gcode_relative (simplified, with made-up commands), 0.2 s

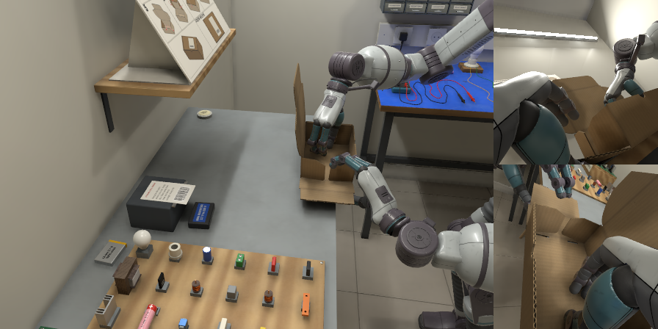R 569 -74 822, 0 1 -100, 51 86 0, 27, tips 21 37 152, 30 83 154, 6 86 154. L 527 138 850, 63 -67 -39, -27 28 -92, 70, tips 22 -12 153, 30 -103 155, 6 -103 154. Base. Camera 626 1035 1467, 14 -82 -55, -99 -17 -1

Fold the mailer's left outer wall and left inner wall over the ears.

T1 G91 G1 X0.0 Y0.0 Z0.0 A0.0 B0.0 C0.0 S34.8
T2 G91 G1 X1.0 Y0.5 Z21.6 A-3.5 B-3.2 C-1.9 S69.6
